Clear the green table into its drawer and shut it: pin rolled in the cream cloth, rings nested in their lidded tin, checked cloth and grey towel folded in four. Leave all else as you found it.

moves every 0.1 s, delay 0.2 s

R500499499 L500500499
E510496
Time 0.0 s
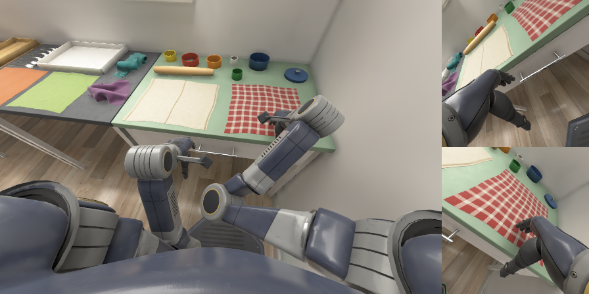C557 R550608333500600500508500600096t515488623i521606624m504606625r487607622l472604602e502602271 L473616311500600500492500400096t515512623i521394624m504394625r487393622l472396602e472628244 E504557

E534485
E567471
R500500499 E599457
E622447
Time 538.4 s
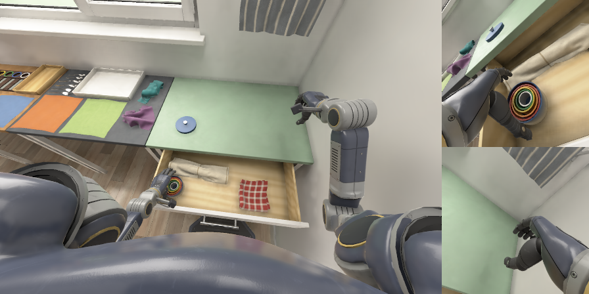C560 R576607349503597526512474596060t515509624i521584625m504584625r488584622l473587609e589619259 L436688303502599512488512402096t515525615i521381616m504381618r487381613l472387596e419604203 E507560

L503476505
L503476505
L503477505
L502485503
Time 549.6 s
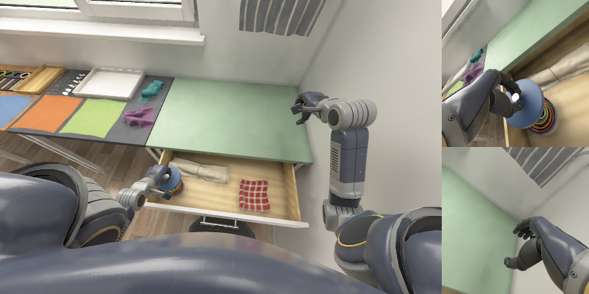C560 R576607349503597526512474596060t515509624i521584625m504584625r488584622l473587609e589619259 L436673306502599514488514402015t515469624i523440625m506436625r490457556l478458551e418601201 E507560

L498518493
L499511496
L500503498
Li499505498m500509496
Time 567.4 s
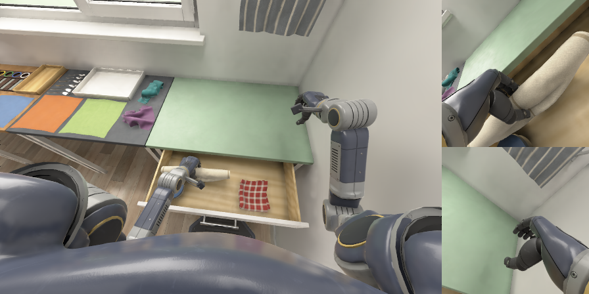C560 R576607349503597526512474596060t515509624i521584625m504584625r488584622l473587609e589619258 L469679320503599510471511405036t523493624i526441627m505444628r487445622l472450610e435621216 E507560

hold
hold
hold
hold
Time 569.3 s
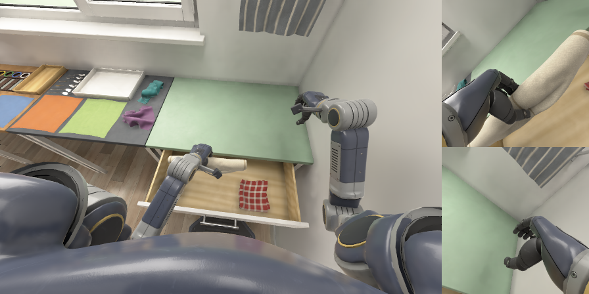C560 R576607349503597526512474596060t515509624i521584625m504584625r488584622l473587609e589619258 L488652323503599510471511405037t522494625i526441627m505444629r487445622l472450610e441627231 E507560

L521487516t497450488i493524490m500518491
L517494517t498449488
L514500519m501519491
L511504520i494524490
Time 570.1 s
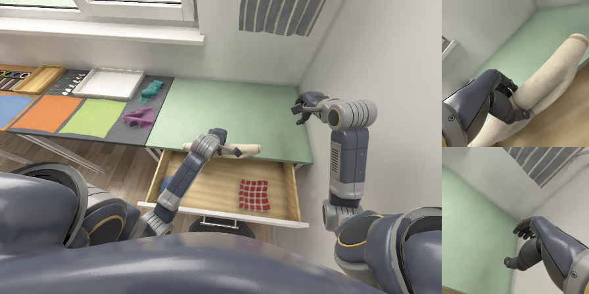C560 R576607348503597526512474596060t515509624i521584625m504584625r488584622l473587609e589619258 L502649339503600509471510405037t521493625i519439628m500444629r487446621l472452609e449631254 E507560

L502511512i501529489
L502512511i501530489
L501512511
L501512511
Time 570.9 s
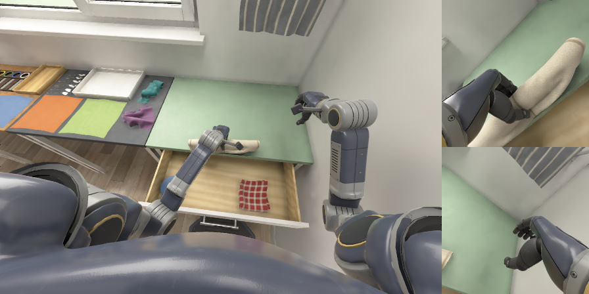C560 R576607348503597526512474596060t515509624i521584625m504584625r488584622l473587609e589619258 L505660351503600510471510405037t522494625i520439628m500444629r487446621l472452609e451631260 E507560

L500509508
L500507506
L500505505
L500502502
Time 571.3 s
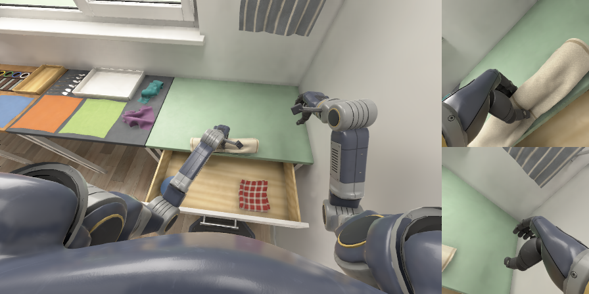C560 R576607348503597526512474596060t515509624i521584625m504584625r488584622l473587609e589619258 L506665355503600509471510405037t522494625i520440628m500444629r487446621l472452609e452630262 E507560

hold
hold
L499499499
hold
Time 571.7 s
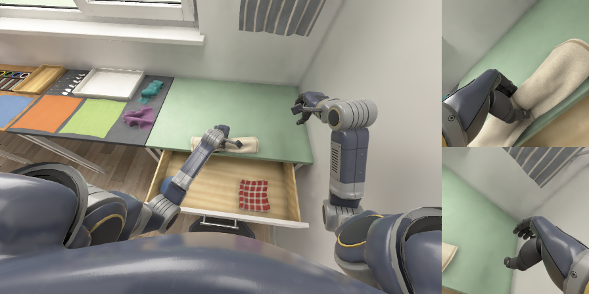C560 R576607348503597526512474596060t515509624i521584625m504584625r488584622l473587609e589619258 L506666356503599510471510405037t522494625i520440628m500444629r487446621l472452609e452630263 E507560

hold
L500501499
L500502499
L499503499
L499499499
hold
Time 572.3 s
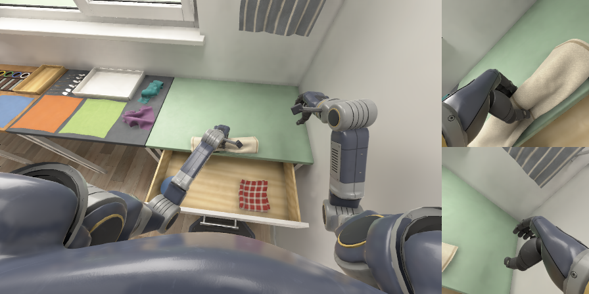C560 R576607348503597526512474596060t515509624i521584625m504584625r488584622l473587609e589619258 L506667357503599510471510405037t522494625i520440628m500444629r487446621l472452609e452630263 E507560

hold
hold
hold
hold
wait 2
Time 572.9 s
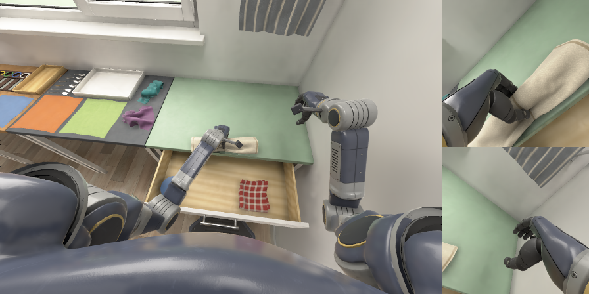C560 R576607348503597526512474596060t515509624i521584625m504584625r488584622l473587609e589619258 L506667356503599510471510405037t522494625i520440628m500444629r487446621l472452609e452630263 E507560

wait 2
L500501499t499450488m505517491r501503499
Lt497460493i500517494m504508494r500495501l498492502
Lt494481499i501493500m502488499r500482501l497478503
Lt493496500i501481499m502475499r498472501l500470501
Lt493500499i501479497m502476496r501478500l501474499
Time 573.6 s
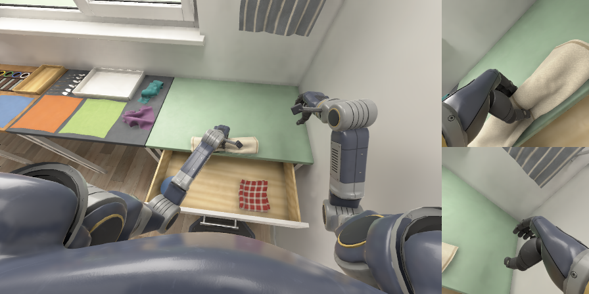C560 R576607348503597526512474596060t515509624i521584625m504584625r488584622l473587609e589619258 L506667357503599510471510405037t522494625i520439628m501444629r487445621l472450609e452630263 E507560

Lt496505499i500482495m503481495r501486499
Lt499504499i500491497m502493497l501490498
Lt500502500i500499500
Lm500502501
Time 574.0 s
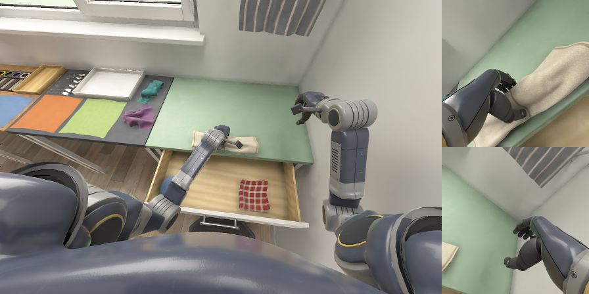C560 R576607348503597526512474596060t515509624i521584625m504584625r488584622l473587609e589619258 L506667357503599510471510405058t515489624i521417626m503417625r487418622l471419610e452630263 E507560

hold
Lt500503500i500497500m500497500r500496500l500496500
Lt500509500i500490500m500490500r500490500l500491498
Li500491500
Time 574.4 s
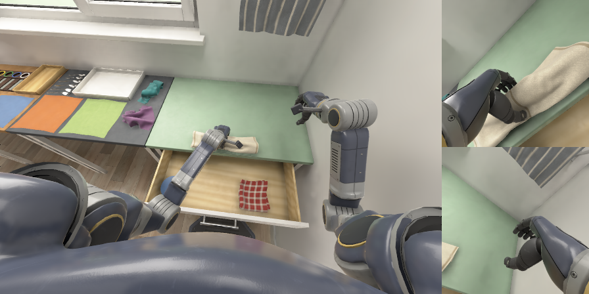C560 R576607348503597526512474596060t515509624i521584625m504584625r488584622l473587609e589619258 L506667357503599510471510405061t515491624i521415626m504416625r488415622l472413609e452630263 E507560

hold
hold
hold
L499499499t500503500i500498500m500498500r500498500l500497499
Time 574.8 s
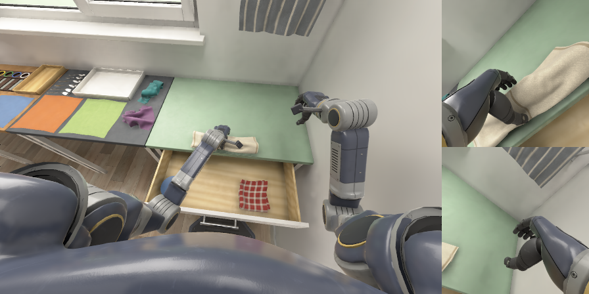C560 R576607348503597526512474596060t515509624i521584625m504584625r488584622l473587609e589619258 L506667357503599510471510405079t514500624i521406626m504406625r488405622l472406607e452630263 E507560

hold
Lr500498500
hold
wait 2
Le495500503
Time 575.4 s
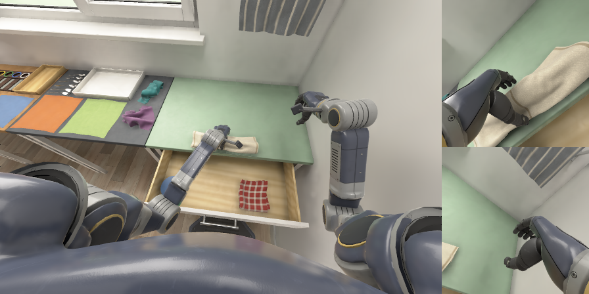C560 R576607348503597526512474596060t515509624i521584625m504584625r488584622l473587609e589619258 L506667357503599510471510405084t514503624i521404626m504404625r487403622l472403606e452630263 E507560

hold
Le492499506
Le490498507
Le490498507
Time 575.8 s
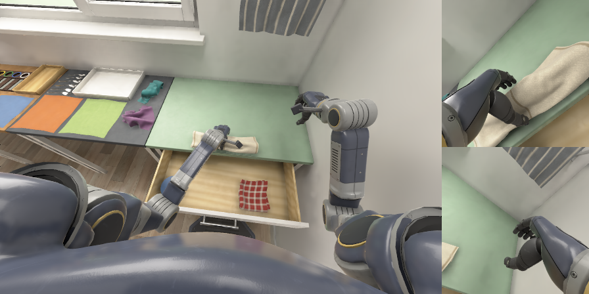C560 R576607348503597526512474596060t515509624i521584625m504584625r488584622l473587609e589619258 L506667356503599510470510405084t514503624i521404626m504404625r487403622l472403606e450630264 E507560

Le491499507
Le491499508
L500496499
L499485498501499500500
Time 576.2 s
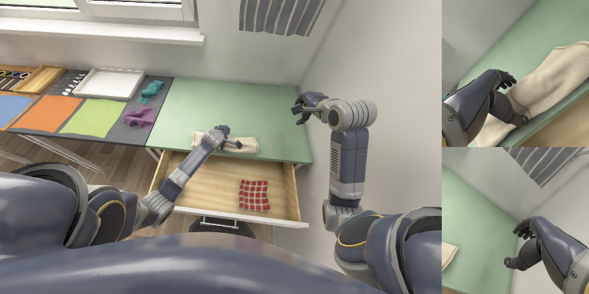C560 R576607348503597526512474596060t515509624i521584625m504584625r488584622l473587609e589619258 L506667357503599510471510405084t514503624i521404626m504404625r487403622l472403606e446629267 E507560

L498475497502499499500
L497472496502498499500
L495473495502498500500
L489477492502498500500
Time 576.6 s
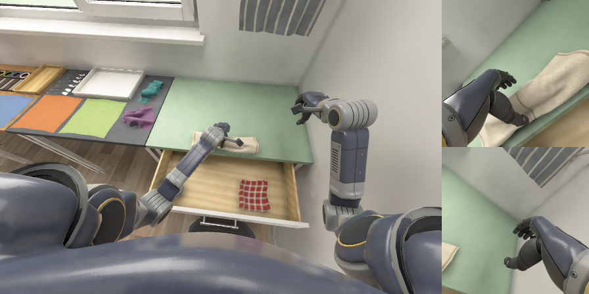C560 R576607348503597526512474596060t515509624i521584625m504584625r488584622l473587609e589619258 L505658356504599512473513405084t514503624i521404626m504404625r487403622l472403606e446629267 E507560

L480482487502498499500
L469488480503498499500
L461494475503497500500
L458496473502497500500
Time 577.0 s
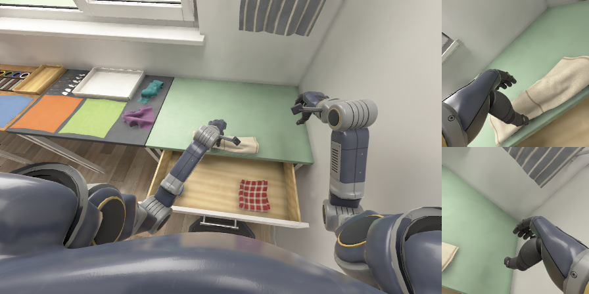C560 R576607348503597526512474596060t515509624i521584625m504584625r488584622l473587609e589619258 L499650352504599515475516404084t514503624i521404626m504404625r487403622l472403606e445630262 E507560

L456497473502497500500
L456498473503497500500
L456498473503497500500
L456497473502497500500e522484458
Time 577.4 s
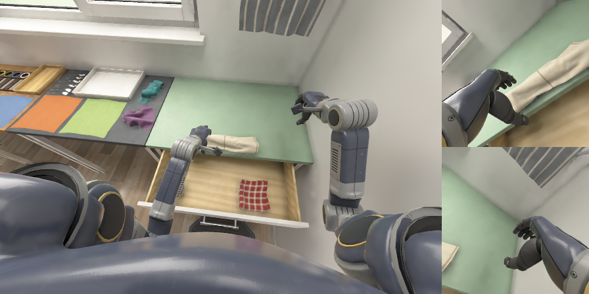C560 R576607348503597526512474596060t515509624i521584625m504584625r488584622l473587609e589619258 L478649340504598520480520404084t514503624i521404626m504404625r487403622l472403606e452629233 E507560

L457498472502497500500e520482463
L459500470502497499500
L461501468502497499500
L464503466503497500500e503477465
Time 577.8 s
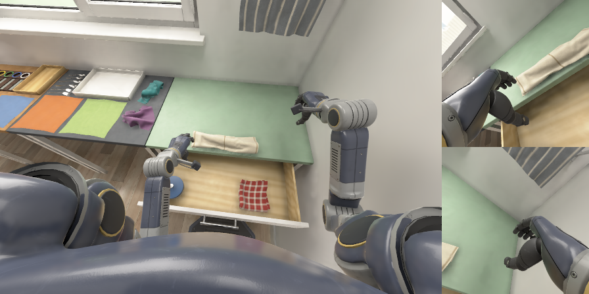C560 R576607349503597526512474596060t515509624i521584625m504584625r488584622l473587609e589619258 L462648329504597523484524404084t514503624i521404626m504404625r487403622l472403606e458623219 E507560

L468505464503498500500e496473463
L470506461503500500500e491468462
L472508460503500500500
L476510458503500499500
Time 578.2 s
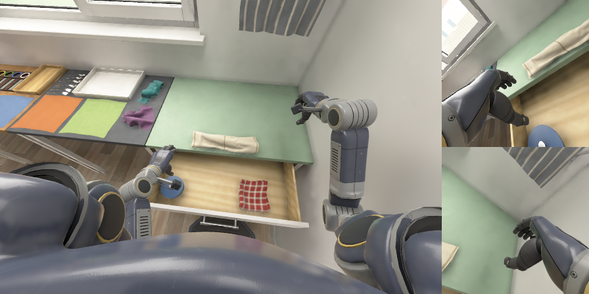C560 R576607349503597526512474596060t515509624i521584625m504584625r488584622l473587609e589619259 L445650312504596528487529405084t514503624i521404626m504404625r487403622l472403606e459609199 E507560

L478511457503500499500e486457468
L478512456503499500500e514468482
L480512456503499500500e532479492
L483512456504500500500e520480494
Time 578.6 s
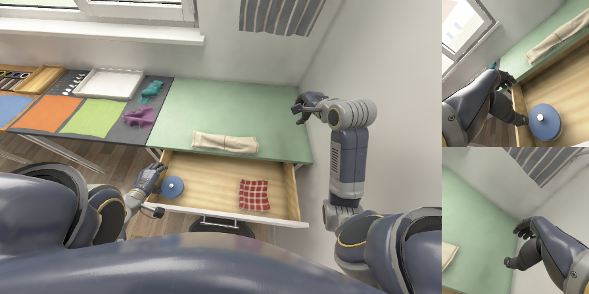C560 R576606349503597526512474596060t515509624i521584625m504584625r488584622l473587609e590619259 L435655294504595532488533406084t514503624i521404626m504404625r487403622l472403606e456591186 E507560

L482512455504501499500e506480492
L479512454504500499500e500483493
L478512455504500500500e499490496
L480514457503500500500e501498499
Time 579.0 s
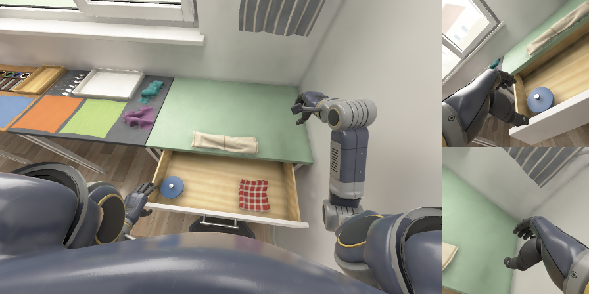C560 R576607349503597526512474596060t515509624i521584625m504584625r488584622l473587609e589619259 L427660275505592538489538408084t514503624i521404626m504404625r487403622l472403606e461584184 E507560

L483516461503500500500e500506502
L486519469502500500500
L490523479501500499500
L494527490
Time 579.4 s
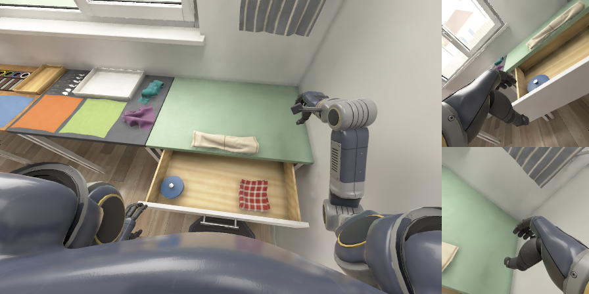C560 R576606349503597526512474596060t515509624i521584625m504584625r488584622l473587609e589619259 L420665260505591542489542410084t514503624i521404626m504404625r487403622l472403606e462583184 E507560

L497531498500500500500e497524512
L499533502e500528516
L500533505
L501533506
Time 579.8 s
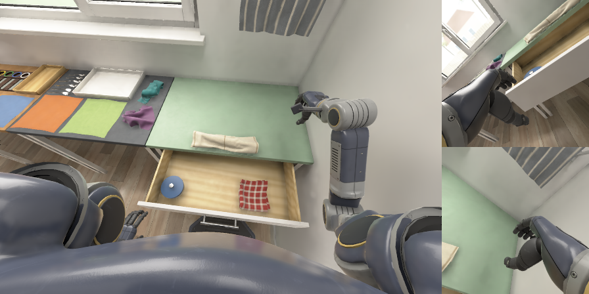C560 R576606349503597526512474596060t515509624i521584625m504584625r488584622l473587609e589619259 L418678256505590543489543411084t514503624i521404626m504404625r487403622l472403606e460592187 E507560

L501531505
L500519503
hold
L500500499
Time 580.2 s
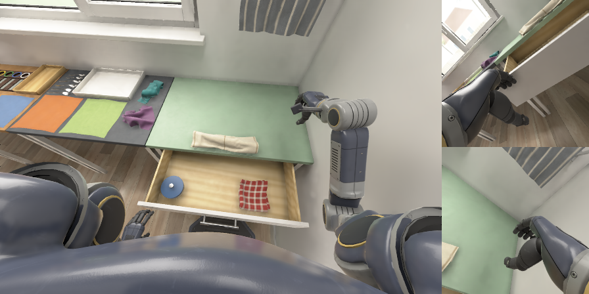C560 R576606349503597526512474596060t515509624i521584625m504584625r488584622l473587609e589619259 L418692259506590543489543410084t514503624i521404626m504404625r487403622l472403606e458603195 E507560

hold
L500500500
L500500502
L500499505
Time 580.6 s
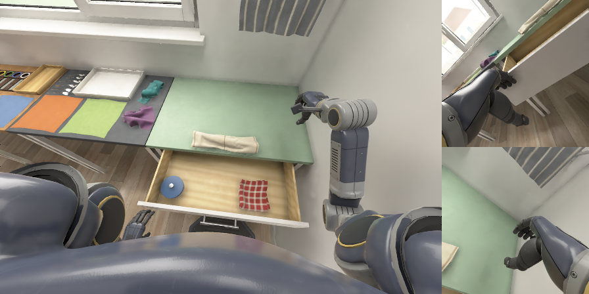C560 R576606349503597526512474596060t515509624i521584625m504584625r488584622l473587609e589619259 L418692259505590542489543410084t514503624i521404626m504404625r487403622l472403606e458603195 E507560

L501499506
L501500506501500500500
L501500506
L501499507
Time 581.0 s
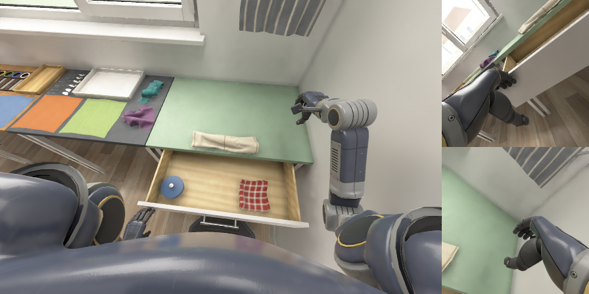C560 R576606349503597526512474596060t515509624i521584625m504584625r488584622l473587609e589619259 L418692261505590542489543410084t514503624i521404626m504404625r487403622l472403606e458604195 E507560

L501499510e496500500
L501500512501501500500m500496500
L502501514502501500500
L502501517m499494500
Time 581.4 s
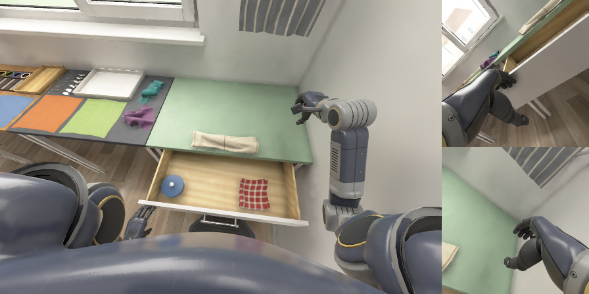C560 R576607349503597526512474596060t515509624i521584625m504584625r488584622l473587609e589619259 L419692265505590544489544411082t514503624i521404626m504407625r487403622l472403606e458605196 E507560

L502501519502500499500
L503500520503500499500m500494499
L503500522503500500500m500494499
L503501524503500500500
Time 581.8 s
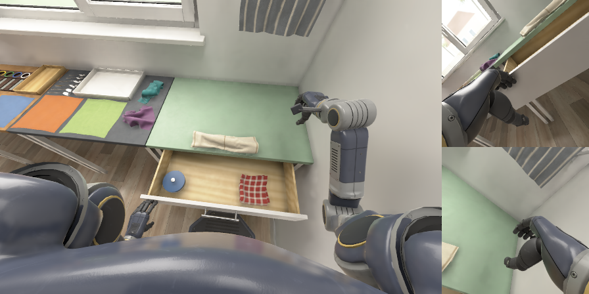C560 R576607349503597526512474596060t515509624i521584625m504584625r488584622l473587609e589619259 L420692272506588547489547413083t514503624i521404626m504406626r487403622l472403606e458608199 E507560

L503501526504500499500m500492499e496510509
L503501527504501499500e495510509
L503500527504501500500m500492499e496510510
L503500526504500500500
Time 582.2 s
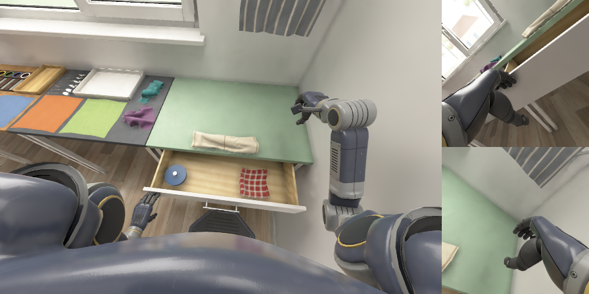C560 R576607349503597526512474596060t515509624i521584625m504584625r488584622l473587609e589619259 L421693280507586551490551415083t514503624i521404626m504405625r487403622l472403606e458610201 E507560

L503501526504500500500
L503501526504500500500
L503501526504500499500
L503500526504500499500
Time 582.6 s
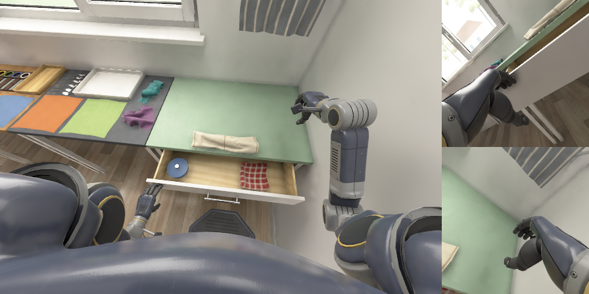C560 R576606349503597526512474596060t515509624i521584625m504584625r488584622l473587609e589619259 L422693293507583556490556418084t514503624i521404626m504403625r487403622l472403606e457616208 E507560

L503500526504501500500e496509513
L504501526504501500500e495509514
L504501526504500499500m500495500e497509515
L504501526504500500500i500499499e498509517
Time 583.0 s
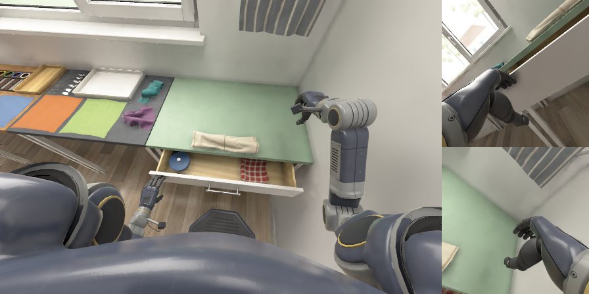C560 R576607349503597526512474596060t515509624i521584625m504584625r488584622l473587609e589619259 L424694303508579561490561422084t514503624i521405626m504403625r487403622l472403606e455620214 E507560

L503501526505500500500i500498499e498509517
L503501525504500499500
L503500523504500499500i500499500
L503500521503501500500
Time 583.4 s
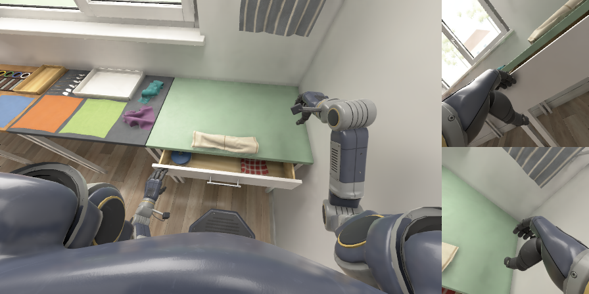C560 R576607349503597526512474596060t515509624i521584625m504584625r488584622l473587609e589619259 L425695314509575565491566425084t514503624i521404625m504403625r487403622l472403606e455624221 E507560

L502500519502501500500
L502500517502500500500
L502500515m501496500
L502500514501500500500i500499500
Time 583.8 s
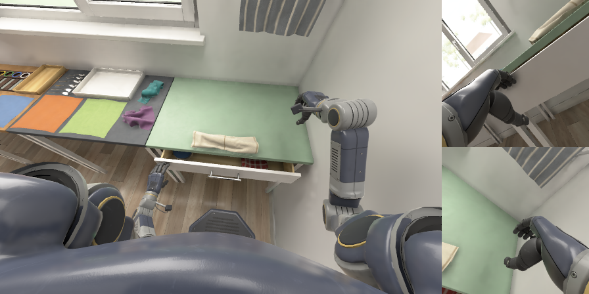C560 R576607349503597526512474596060t515509624i521584625m504584625r488584622l473587609e589619259 L426695322509573568491569428085t514503624i521404625m504403625r487403622l472403606e454626227 E507560

L502500514
L502500513501500500500
L502499513502500500500i499499500m500497500
L502499513
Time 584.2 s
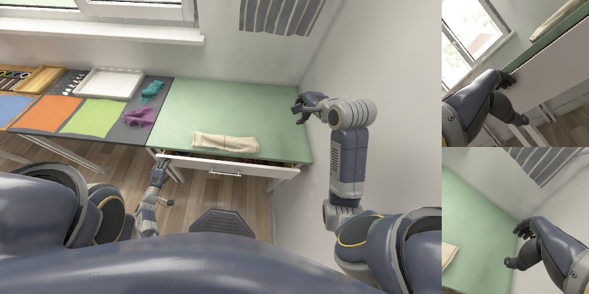C560 R576607349503597526512474596060t515509624i521584625m504584625r488584622l473587609e589619259 L427695328509572569491570429085t514503624i521404625m504402625r487403622l472403606e454628230 E507560

Li499498500m500498500
hold
L500499500
Li500498500
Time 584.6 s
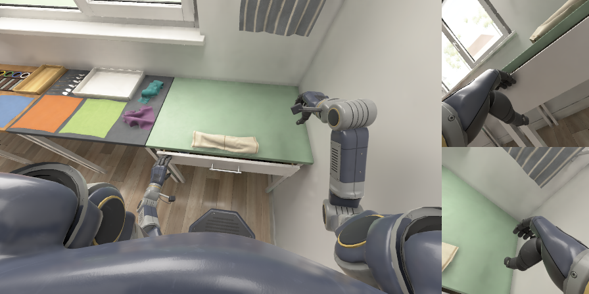C560 R576607349503597526512474596060t515509624i521584625m504584625r488584622l473587609e589619259 L428695331509571570491571430085t514503624i520404626m504402625r487403622l472403606e454628233 E507560

L500500501m500499500
L500500502
L500500504i501498499
L500500505m500500501
L501500506i501497499
L501500506
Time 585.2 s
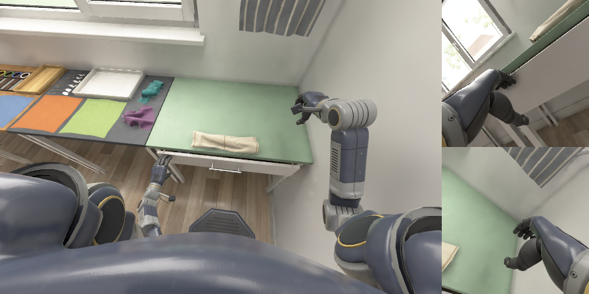C560 R576607349503597526512474596060t515509624i521584625m504584625r488584622l473587609e589619259 L428695332509571570491571430085t514503624i521404626m504402625r487403622l472403606e454629234 E507560

L501500505
L500500505m500500499
L500500505
L501500505
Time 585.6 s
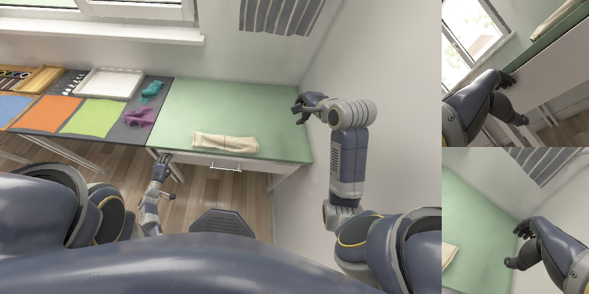C560 R576607349503597526512474596060t515509624i521584625m504584625r488584622l473587609e589619259 L428695334509571570491571430084t514503624i521404625m504403626r487403622l472403606e454629235 E507560

L501500505
L501500505
L501500505
L501500505
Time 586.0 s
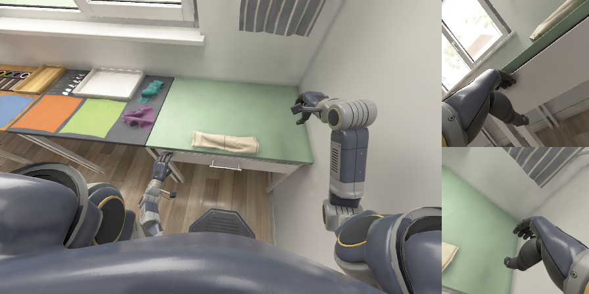C560 R576607349503597526512474596060t515509624i521584625m504584625r488584622l473587609e589619259 L428695336509571570491571430084t514503624i521404625m504403625r487403622l472403606e453629236 E507560

L501500505
L501500505i500496500
L501500505
L501500506
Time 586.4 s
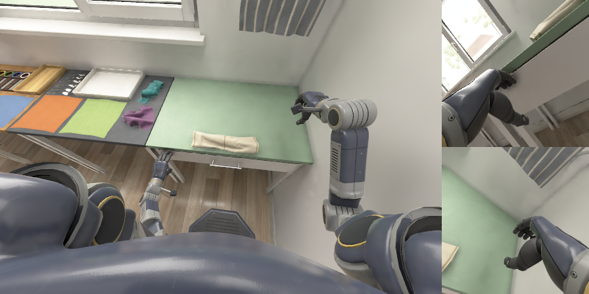C560 R576607349503597526512474596060t515509624i521584625m504584625r488584622l473587609e589619259 L428695338509571570491571430084t514503624i521404625m504403625r487403622l472403606e453629237 E507560

L500500499500500500500
hold
Li500496498
hold
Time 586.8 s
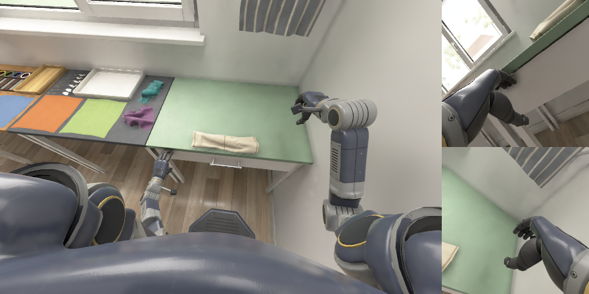C560 R576607349503597526512474596060t515509624i521584625m504584625r488584622l473587609e589619259 L429695338509570571491571430085t514503624i521403626m504403625r487403622l472403606e453630238 E507560

Li500498499
hold
Li500499500
L499498493499500500500
L498495483498500500500
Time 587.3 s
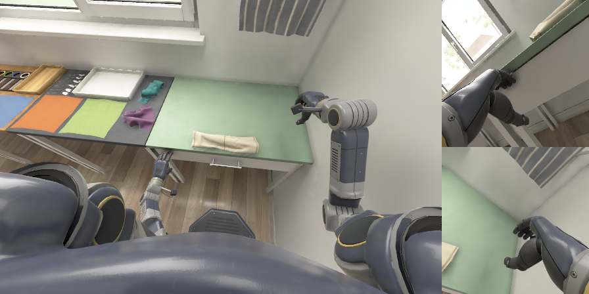C560 R576607349503597526512474596060t515509624i521584625m504584625r488584622l473587609e589619259 L429695338509570570491571430085t514503624i521402625m504403625r487403622l472403606e453630238 E507560

L497492475497500501500i500502500
L497489473
L499482475497500500500
L501472479494500500500
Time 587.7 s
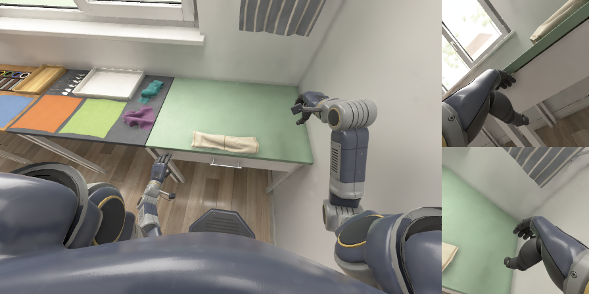C560 R576607348503597526512474596060t515509624i521584625m504584625r488584622l473587609e589619258 L428692330508573568490569428085t514503624i521403625m504403625r487403622l472403606e454627228 E507560

L502462481493501501500
L503456482493500501500e492476457
L503453482493500501500
L503453483493500501500
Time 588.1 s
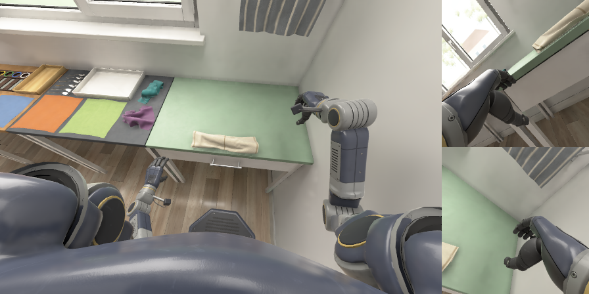C560 R576607349503597526512474596060t515509624i521584625m504584625r488584622l473587609e589619258 L428682322508578562490563423085t514503624i521404625m504403625r487403622l472403606e454621215 E507560

L503454483493500501500e477467465
L503454483493500501500e469463467
L503465488495500500500e474471478
L501484495e488487491
